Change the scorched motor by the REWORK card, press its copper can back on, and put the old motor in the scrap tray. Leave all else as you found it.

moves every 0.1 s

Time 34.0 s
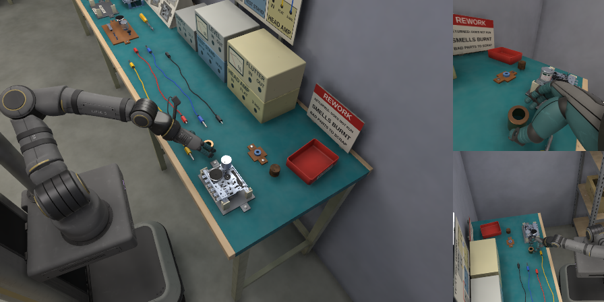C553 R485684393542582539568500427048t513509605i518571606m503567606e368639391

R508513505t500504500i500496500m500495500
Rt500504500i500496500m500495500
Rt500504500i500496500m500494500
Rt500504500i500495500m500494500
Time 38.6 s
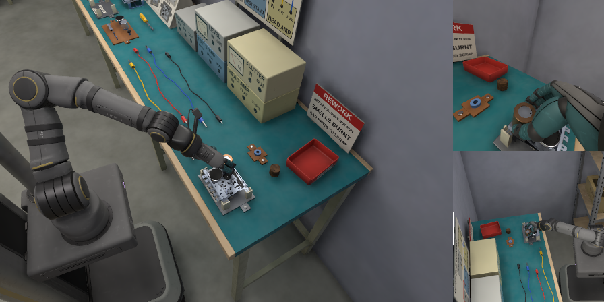C553 R502675371541584536568498427030t513516604i518558606m504558605e388621386

Rt500511498e502500500
Rt500512498i500493498
Rt500514498i499492498
hold
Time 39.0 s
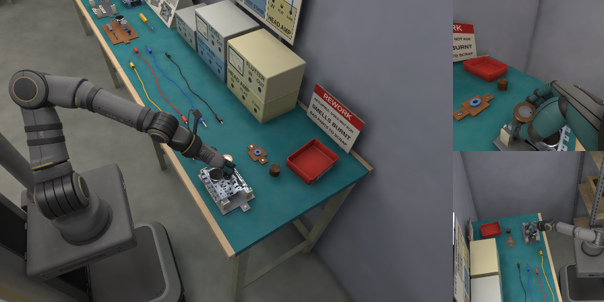C553 R502675371541584536568498427030t514516604i518557605m504558605e388621386

Ri499493498
Rt499513498
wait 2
R501501500
R501499500
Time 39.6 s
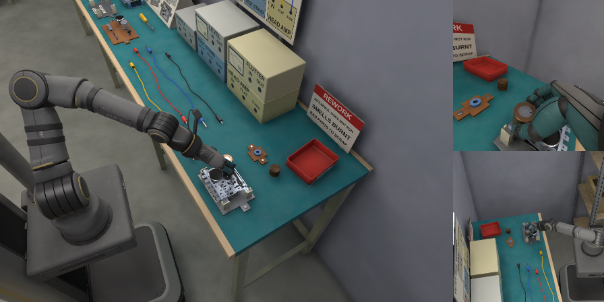C553 R502675371541584536568498427030t514516604i518557605m504558605e388621386

R501497500
R501496500
hold
Rt500509499i500495499m500496499
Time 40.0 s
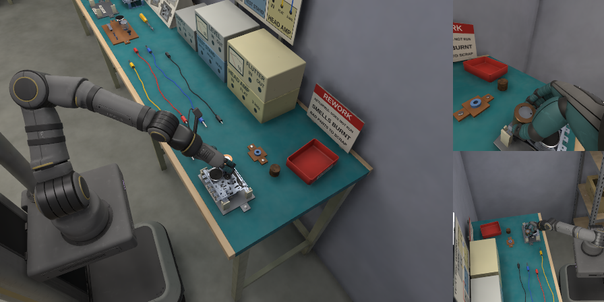C553 R502675371541584536568498427030t513516604i518557605m504558605e388621386

Rt500510499
Rt501512498i500494499m500495499
Rt501513497i500493498
Rt501514497m500494498
R501501499t500507499i500496499m500497499
R501503499t500499500i499500500m501500500
R500504499t500499500i500501500m500501500
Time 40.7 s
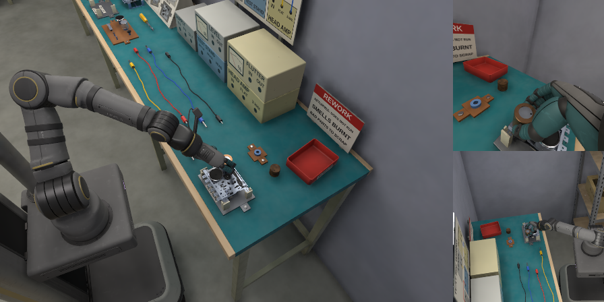C553 R502675371541584536568498427032t512514605i518558605m504559605e388621386

Rt500498500i500502500m500502500
Rt500498500i500503500m500503500
Rt500497500i500503500m500503500
Rt500493500i500510500m500509500
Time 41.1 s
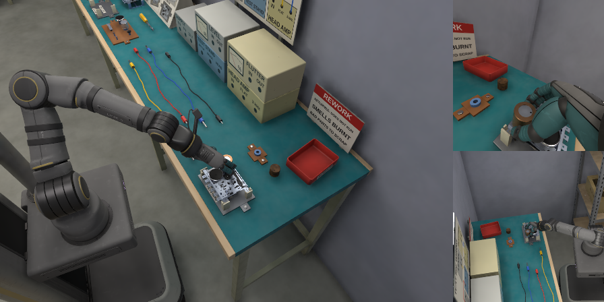C553 R502675371541584536568498427038t512512605i518561605m504563606e388621386

Rt500491500i500513500m500511500
R501496500t500494500
R501488500501500500500t500498500
R502478499
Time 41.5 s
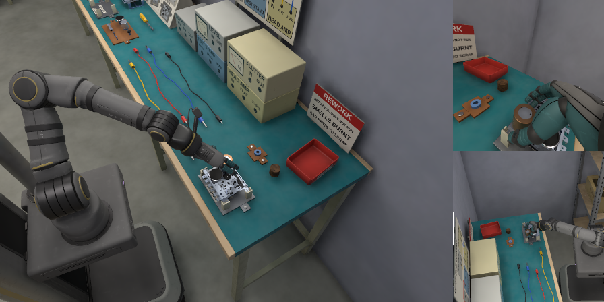C553 R502673371541584536568498427055t512505605i518573605m504572606e387621386

R504470498502500499500
R512471497502500499500
R523478495502500498500
R537488492502500498500
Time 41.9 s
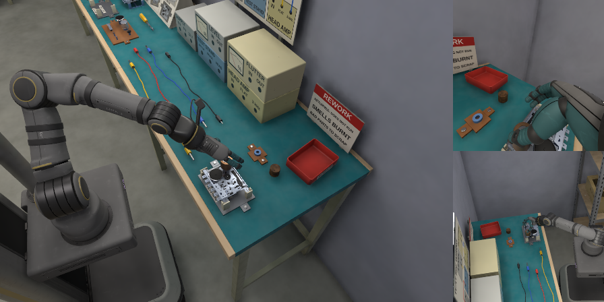C553 R506665371542582538568499427055t512505605i518573605m504573605e389620385

R550495489503500498500e549488490
R557500487504500498500e556490487
R558504487504500498500e557495486
R550511489e550499487
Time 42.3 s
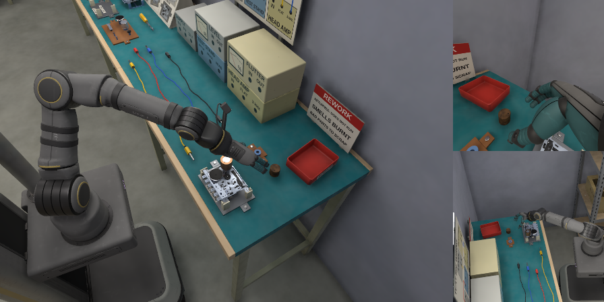C553 R523665367543580541568501427055t512506605i518573605m504573606e406617382

R537521492e539501490
R523527495e527502492
R512528497e517501494
R505521498e509500496
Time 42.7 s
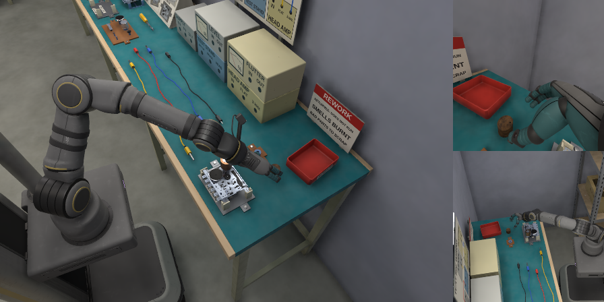C553 R531673365544580541568500427055t512506605i518573605m504573606e416617379

R502512499500500499500e504500498
Re501500499
hold
hold
hold
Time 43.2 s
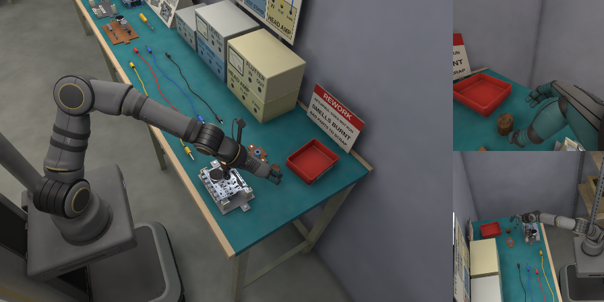C553 R531675365545579541568500427055t512506605i518573605m504573606e417617378

R504506503t500505500i500495500m500495500
R508513507
R512521512i500495500m500495500
R514524514t500504500i500495500m500495500
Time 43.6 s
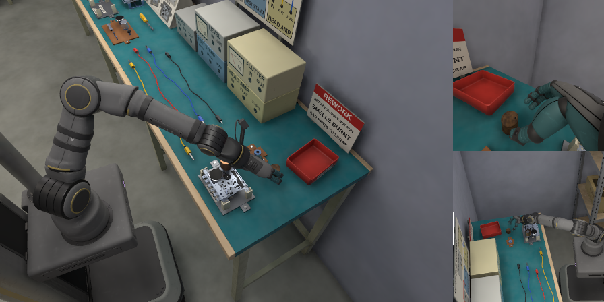C553 R534679368545579541568500427046t512510605i518568605m504567606e420619380

R513523514t500504500i500495500m500494500
R511519511t500504500i500495500m500494500
R507511507t500504500i500495500m500494500
R504505503t500504500i500495500m500494500
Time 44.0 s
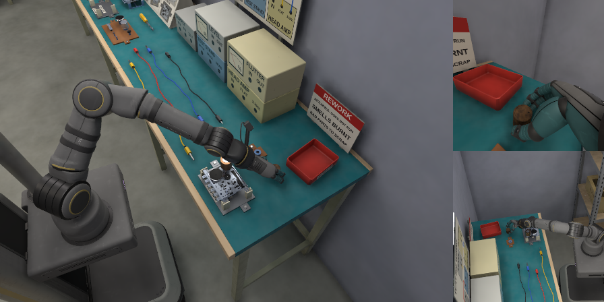C553 R537685372544579541568500427034t513515605i518562605m504560606e424623382

Rt500504500i500495500m500494500
Rt500505500i500495500m500494500
Rt500505500i500494500m500499500
Rt500500499i500494500m500500499
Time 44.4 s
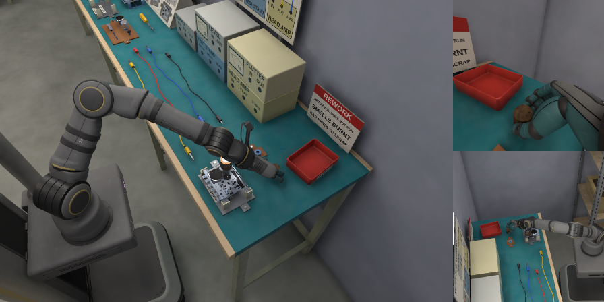C553 R538685371545579541568500427027t513517605i518557606m504557606e424624382

Rt500503499i500498499m500497498
Rt501508499i499497499m500495499
Rt501510499
R500499500i499497499
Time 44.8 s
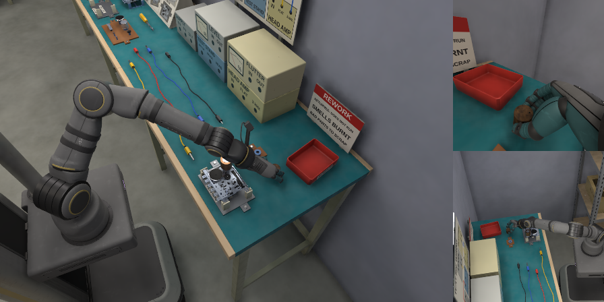C553 R537685372545579541568500427026t513517605i518556606m503556606e424624382

R500493500i500496499
R501485500500501500500
R503474500500503500500
R507467501500505501500
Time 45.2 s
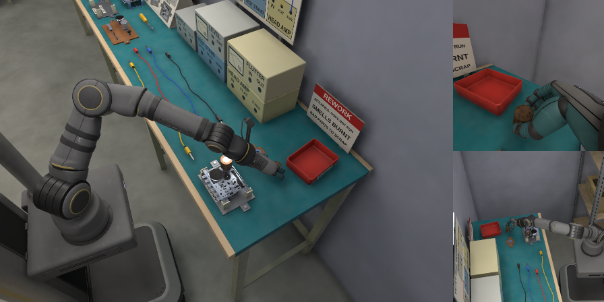C553 R538680372545579541567500426026t513518605i518556605m503556606e423624383

R516467505499506501500
R527473507499507502500
R540485511499508502500
R550494513499509502500t500509498i500495499m500495498
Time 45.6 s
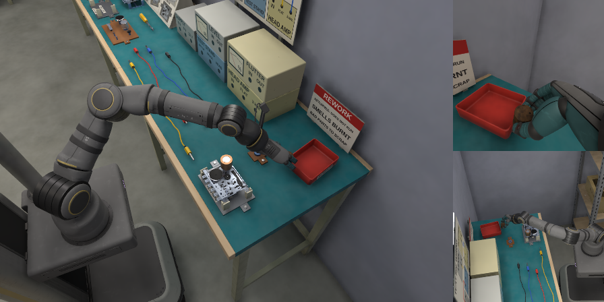C553 R547672374546581536561501420026t513518605i518556605m503556606e428632387

R552501514499509501500t500510498i500494498
R549504512499508501500t500511498
R539505509499506501500
R529504507499505501500
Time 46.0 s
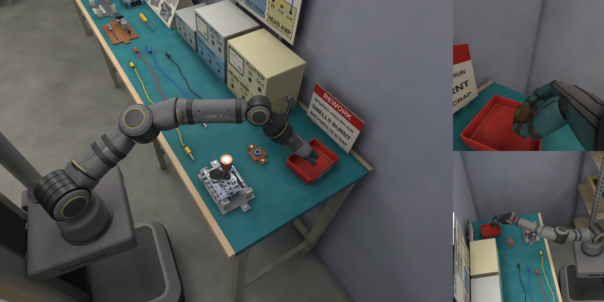C553 R562673378548583530553500415025t513518605i518556605m503555606e445646381

R517502504i499495499
hold
hold
hold
hold
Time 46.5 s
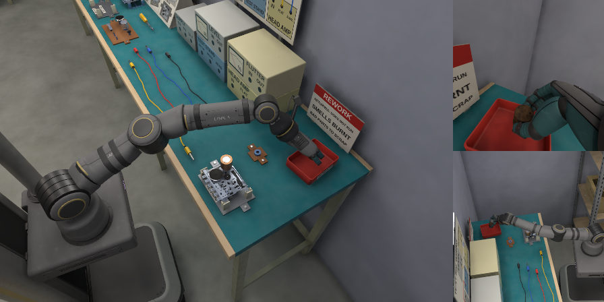C553 R565673379548583529551500414025t513518605i518556605m503556606e451650376

R500506500
R500514500499500500500
R500522500498500501500
R500525500
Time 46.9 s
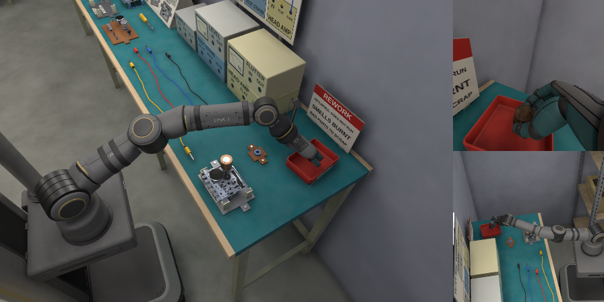C553 R565677379548583528552499414025t513518605i518556605m503556606e450651377

R500522499498500501500
R500517499t499510498
R500512499
R500509499
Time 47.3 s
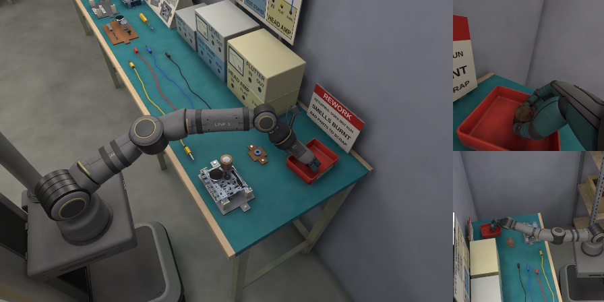C553 R565683379547584527552498414025t512518605i518556605m503556606e450654378

hold
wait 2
R500501500t500505499i500497499m500497499
R500500500t499500500i500499500m500500501
Rt500499500i500501500m500501500
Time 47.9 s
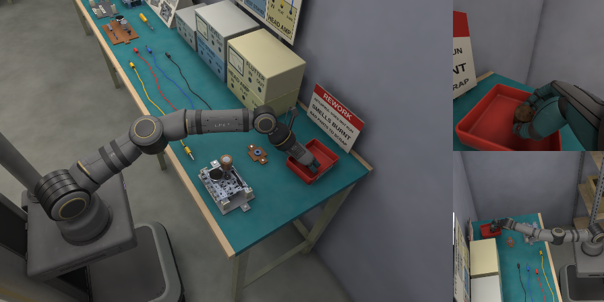C553 R565684379547584527552498414027t512517605i518557605m503556606e450654379

Rt500499500i500502500m500502500
Rt500498500i500503500m500502499
R500498499t500497500i500503500m500503500
R500492499500499500500t500494500i500507500m500508500
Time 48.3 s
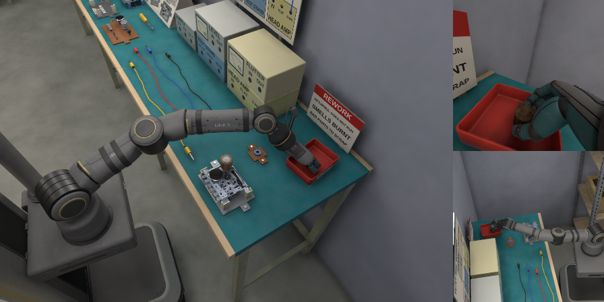C553 R565684379547584527552498414033t512514605i518560605m503559606e450654379

R500484499501497500500t500497500
R499473498501496500500t500499500
R497464496501494499500
R491459490501493499500
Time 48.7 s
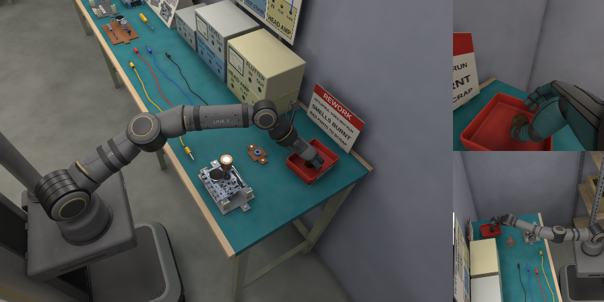C553 R565676378546583530556499417041t512512605i518565605m503566606e449650378

R484459483501492499500
R475461475502492499500
R469464470502492499500
R468468469502492499500
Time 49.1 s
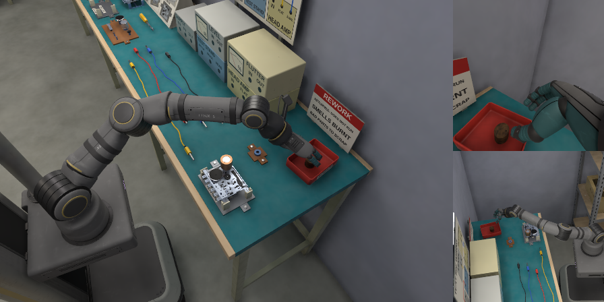C553 R557663371545582536563499422041t512512605i518565605m503566606e441638380

R471474472501493500500
R478480478500494500500
R484486484500496501500
R491491490
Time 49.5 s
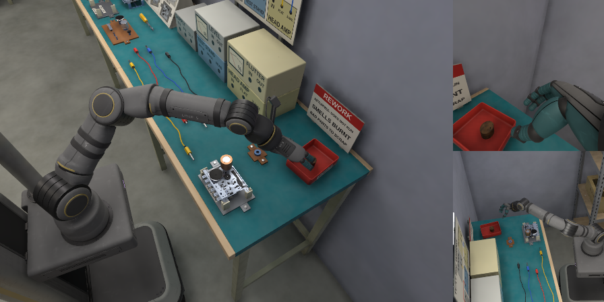C553 R550657364543582539568500426041t512512605i518565605m503566606e434627378

hold
hold
hold
hold
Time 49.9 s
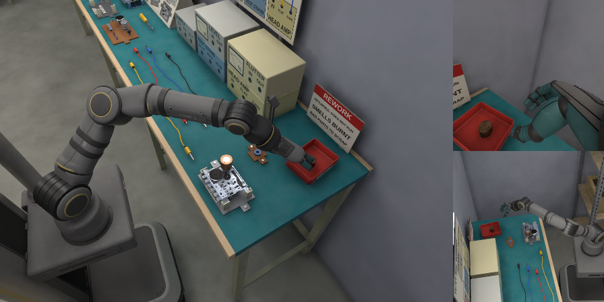C553 R549656363542582539568500427041t512512605i518565605m503566606e433626378

hold
hold
hold
hold
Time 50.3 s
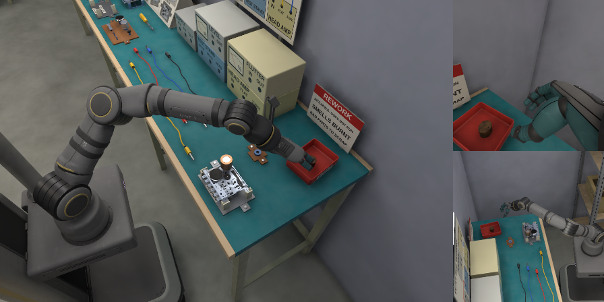C553 R549656363542582539568500427041t512512605i518565605m503566606e433626378

hold
hold
hold
hold
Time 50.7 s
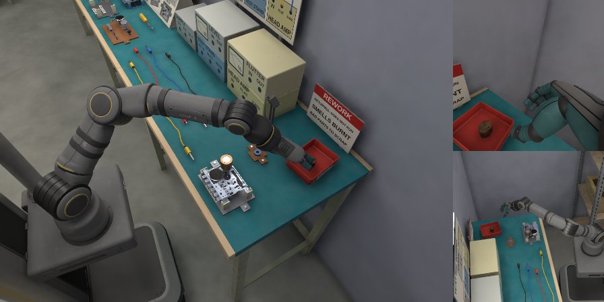C553 R549656363542582539568500427041t512512605i518565605m503566606e433626378

done
